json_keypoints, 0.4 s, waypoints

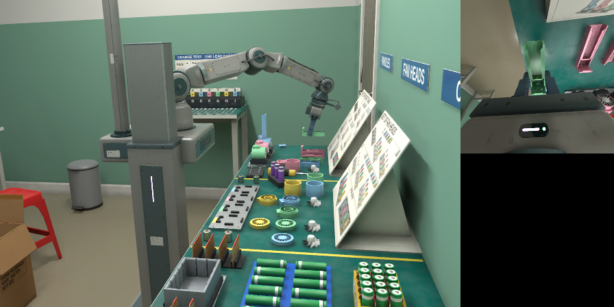R 485 -500 872, 0 27 -96, -100 0 0, 30. Base. Camera -1531 -552 1285, 95 20 -24, 20 -98 -4
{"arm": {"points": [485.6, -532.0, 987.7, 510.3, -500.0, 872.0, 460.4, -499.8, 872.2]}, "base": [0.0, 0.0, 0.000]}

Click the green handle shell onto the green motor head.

{"arm": {"points": [486.0, -532.7, 1047.0, 496.0, -500.7, 931.3, 475.7, -500.6, 931.3]}, "base": [0.1, 0.0, 0.000]}
